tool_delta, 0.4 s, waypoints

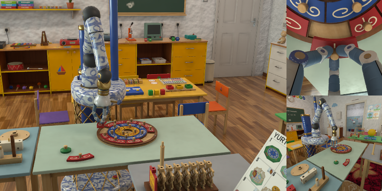R -218 656 1590, -9 100 1, -57 -4 -82, 8, tips 0 -11 146, 10 6 146, -12 6 146. Base. Camera 1480, 0 31 95, 100 -1 0

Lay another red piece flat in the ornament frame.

R507484521495489503492t500512494i485492490m515491491 B500500500
